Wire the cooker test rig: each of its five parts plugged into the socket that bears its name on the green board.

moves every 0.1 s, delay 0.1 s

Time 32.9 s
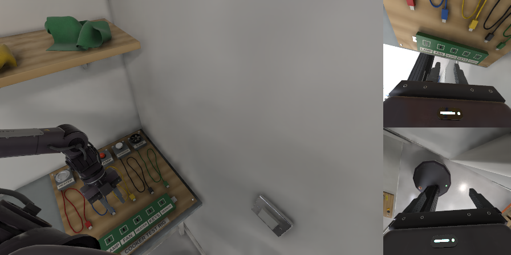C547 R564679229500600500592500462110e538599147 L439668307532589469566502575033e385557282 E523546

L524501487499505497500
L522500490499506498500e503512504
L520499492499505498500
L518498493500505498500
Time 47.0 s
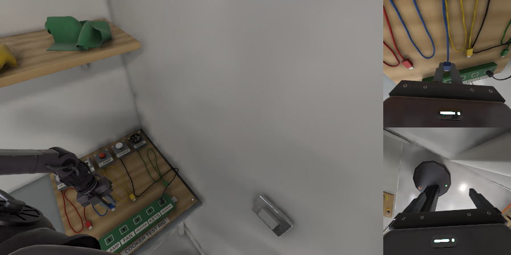C547 R564679229500600500592500462110e537599147 L424690318531595495588474540017e386563282 E523546

L526493502524518499500
L530494501524518499500
L531494501525518498500
L531494501525518498500
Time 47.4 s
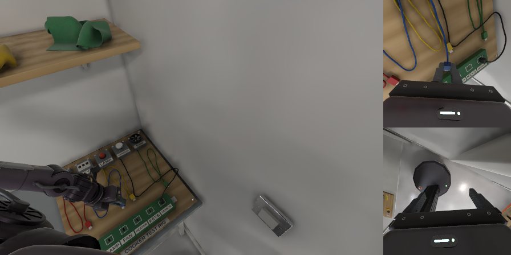C547 R564679229500600500592500462110e537599147 L435687319535592520593464502017e384557279 E523546

L531494499525518498500
L529495498525518498500
L526497495525519498500
L522499492525519499500
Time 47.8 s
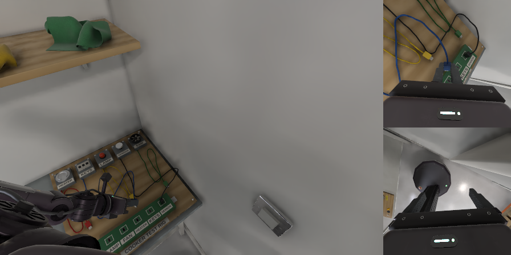C547 R564679229500600500592500462110e537599147 L448685319546579541588469463017e384561280 E523546

L520500490525518499500
L520500489525518498500e507530502
L517502491523517498500
L513505494520514499500
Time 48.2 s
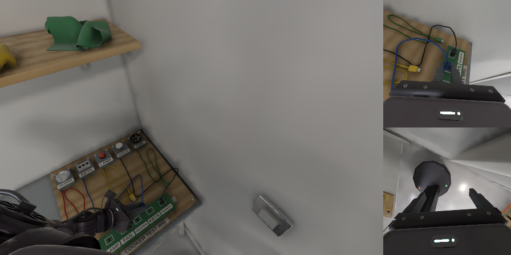C547 R564679229500600500592500462110e538599147 L457685315560560553572487432017e386573280 E523546

L507507495513510500500
L503506498508506499500
L501503500
L501501499501501500500
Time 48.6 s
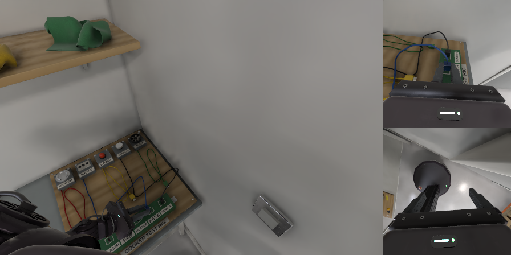C547 R564679229500600500592500462110e538599147 L459688313568549554562499422017e389582280 E523546

hold
hold
L502501501499499502500
L503504502498499503500
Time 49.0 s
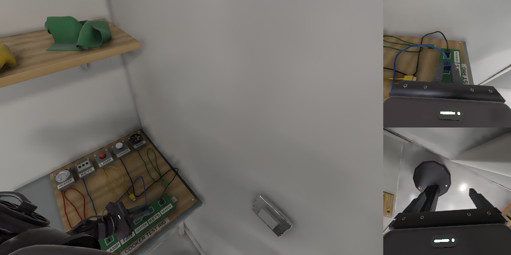C547 R564679229500600500592500462110e538599147 L459689313568550554562500422017e390583280 E523546

L503506502
L503506502
L502508500
L501509499
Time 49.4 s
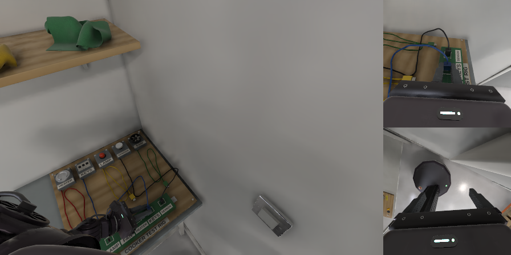C547 R564679229500600500592500462110e538599147 L460691315567552553562500422017e390584280 E523546

L501513499499500501500
L501515499
L500514499
hold
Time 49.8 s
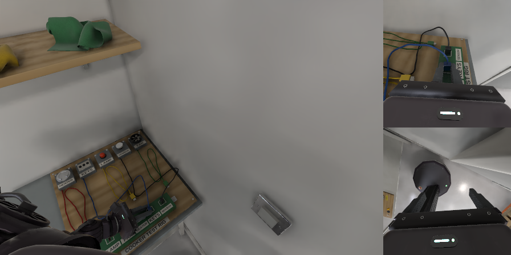C546 R564679230500600500592500462110e538599148 L460693316568550554562500422017e391587281 E523546

L500511498
hold
L500510499
L501505499
L501499500
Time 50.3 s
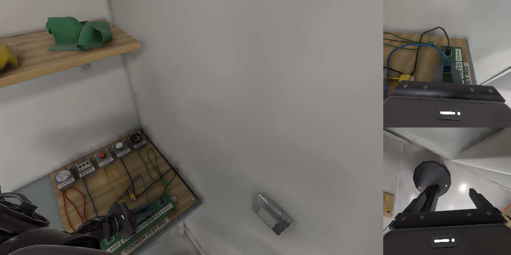C546 R564679230500600500592500462110e538599148 L460693316568550554563500422017e391587281 E523546

L501498500
hold
hold
L501498500500500500517
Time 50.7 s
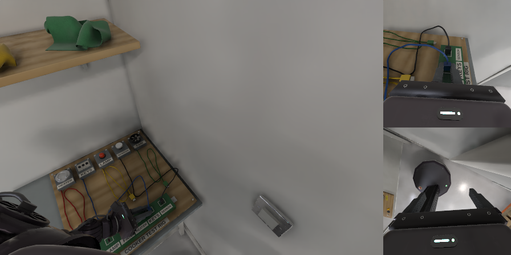C547 R564679229500600500592500462110e538599147 L460693314567553553562500422017e391585280 E523546

hold
hold
hold
L501498499
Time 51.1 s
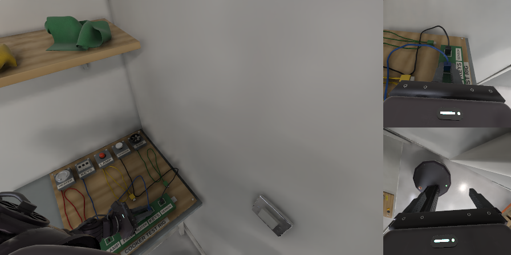C547 R564679229500600500592500462110e538599147 L460693315566553553562500422019e391585280 E523546

hold
L499499498
L495495495498498500500
L490491491495496500500
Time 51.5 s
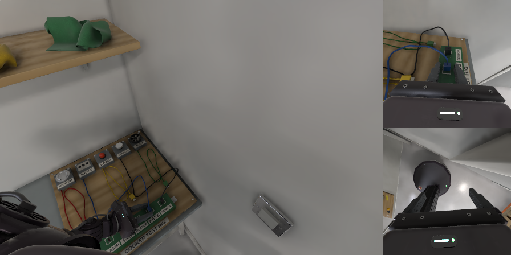C547 R564679229500600500592500462110e537599147 L460692315567553553562500422034e390585280 E523546

L485487489490492501500
L481485490485488501500
L481488495481485501500
L482491501478483501500
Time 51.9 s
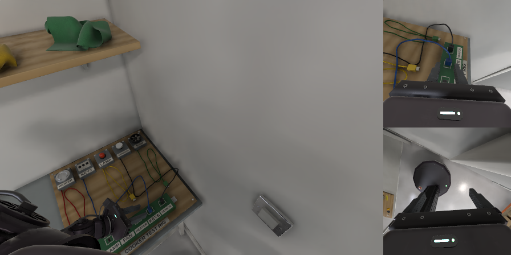C547 R564679229500600500592500462110e538599147 L454687311560561552571489431034e387575280 E523546

L482492504477482501500
L481494503477482501500
L475496499477482501500
L468498495476482501500
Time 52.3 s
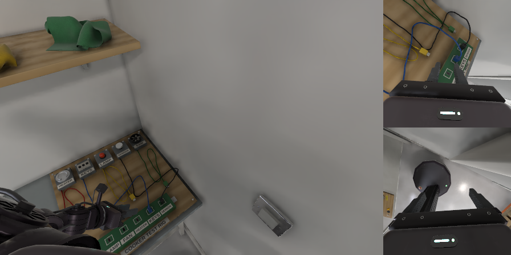C547 R564679229500600500592500462110e538599147 L445684312546578542587471459034e384560279 E523546

L462500493476482501500
L460501492476482501500
L459501492476481501500
L459501491476481501500
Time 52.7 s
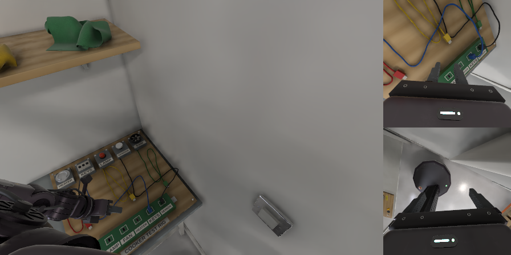C547 R564679229500600500592500462110e538599147 L429684310536591523593464497034e383550277 E523546

L461501491477482501500
L464501491477482502500
L471503492476482502500
L478505494476482501500
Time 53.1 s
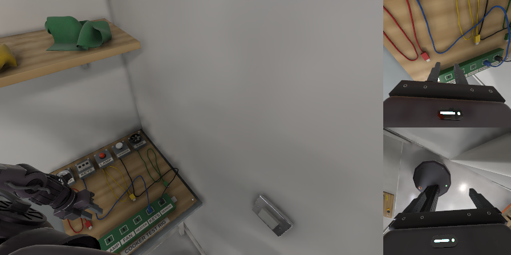C547 R564679229500600500592500462110e538599147 L412684306531595499589471536034e383548276 E523546

L483508494476482501500
L486509495477483501500
L490506496482486501500
L494504496487490501500
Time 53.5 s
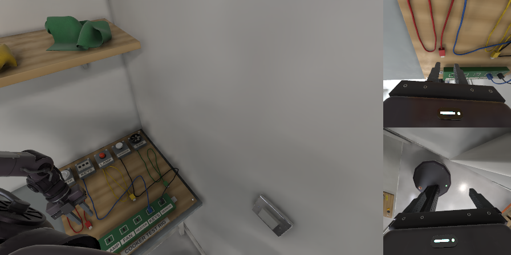C547 R564679229500600500592500462110e537599147 L403688304534590474575491566034e385560280 E523546

L497502497493495501500
hold
hold
L500508498500500500500
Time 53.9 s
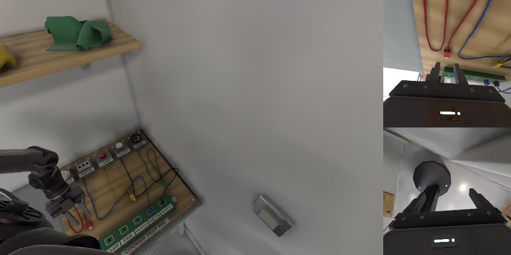C547 R564679229500600500592500462110e537599147 L401689303537587466568500573034e386566282 E523546

L499518498500499500500
L500522497500499500500
L500521498500499500500
L500515499
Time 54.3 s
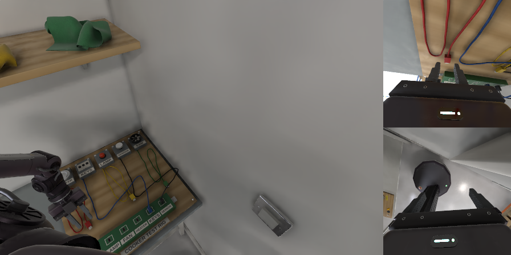C547 R564679229500600500592500462110e537599147 L401695303537586466567500574034e388572284 E523546

L500508499
L500503499
hold
hold
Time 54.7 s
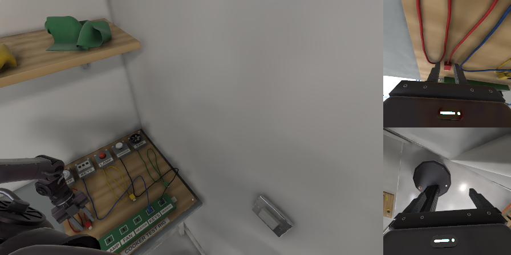C547 R564679229500600500592500462110e537599147 L401700303538586466567500575034e390576285 E523546

L501501499501500500466
hold
hold
L502500499500500500500
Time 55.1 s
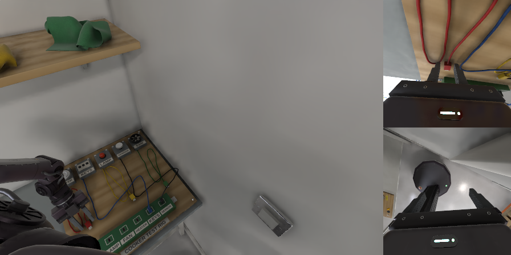C547 R564679229500600500592500462110e537599147 L400700303537587467567500575028e389576285 E523546

hold
hold
hold
hold
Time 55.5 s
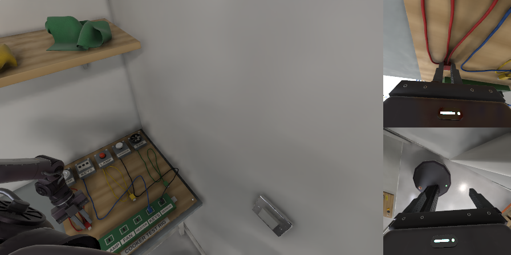C547 R564679229500600500592500462110e538599147 L400700302537587466567501575017e390576285 E523546

L501494500504502500500
L501487500508506500500
L502481500513510500500
L505480501518514499500
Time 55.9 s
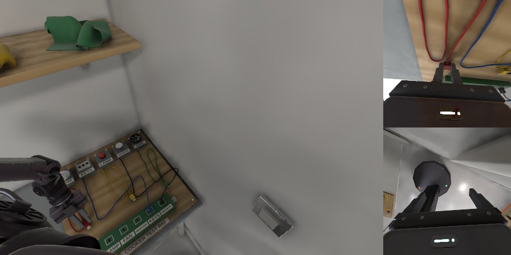C547 R564679229500600500592500462110e538599147 L401697303535589471571495570017e388571283 E523546

L509482502521516499500
L514485504524518499500
L520488506525519498500
L526491506525519498500
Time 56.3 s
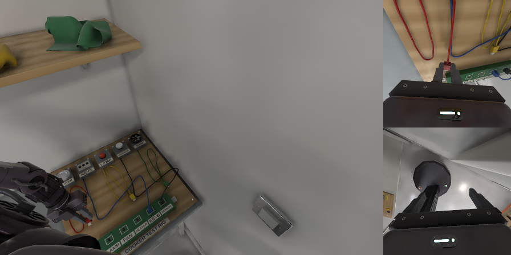C547 R564679229500600500592500462110e537599147 L405690305531595494586474544017e384554279 E523546

L532493506525518499500e498491494
L537494507525518499500
L539494507525519499500
L539494504525519499500
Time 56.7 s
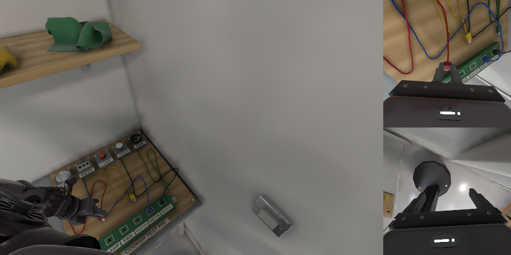C547 R564680229500600500592500462110e538599147 L420687308535592520593464505017e383550277 E523546

L538494505525519499500
L535496502525519499500
L530497498525519499500
L525499493525519499500
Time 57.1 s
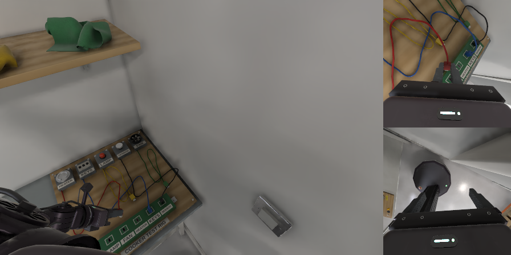C547 R564679229500600500592500462110e538599147 L435685309545580541588468465017e383556278 E523546

L523500491525519499500
L522501491525519499500
L519503492523517499500
L515505493520515499500
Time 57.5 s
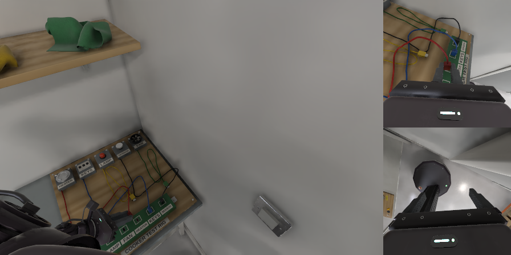C547 R564679229500600500592500462110e538599147 L445686306559561552573487433017e385570279 E523546

L509506496514511499500
L504507498508506500500
L502504499504503500500
hold
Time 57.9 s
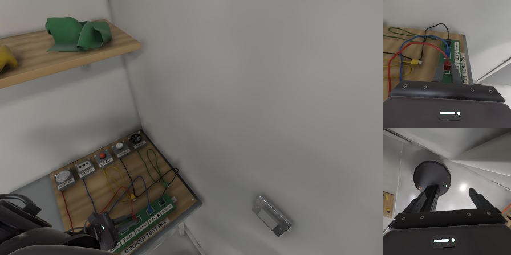C547 R564679229500600500592500462110e538599147 L448689305567551554563500422017e388581277 E523546

hold
hold
hold
L501502501499500501500
L502504502498500503500
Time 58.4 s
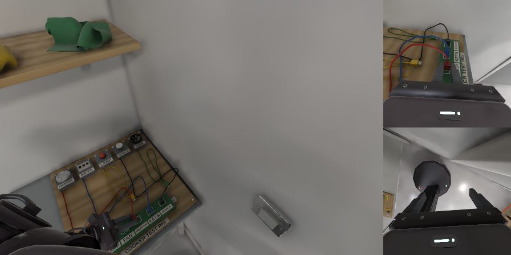C547 R564679229500600500592500462110e538599147 L448689305568551554562500422017e388581277 E523546

L503505503
L503506502
L502508500
L501510499
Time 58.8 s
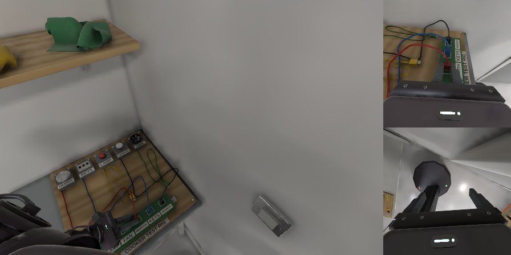C547 R564679229500600500592500462110e538599147 L449692306566553553562500422017e388582278 E523546

L500513499
L500515499
L500512499
hold
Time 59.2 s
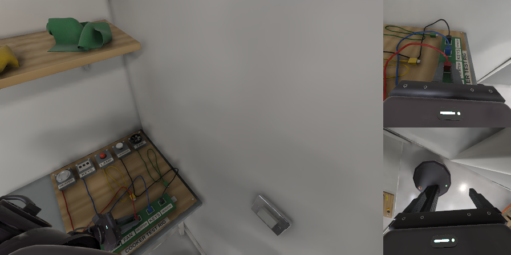C546 R564680230500600500592500462110e538599148 L449694307568550554562500422017e389586278 E523546

hold
hold
L500505499
L501499500
L501498500
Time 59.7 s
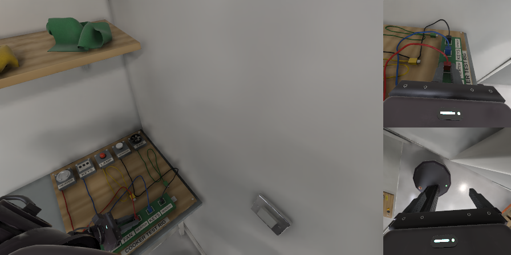C546 R564680230500600500592500462110e538599148 L449693307567551554562501422017e389585278 E523546

hold
hold
L501498500500499500517
hold
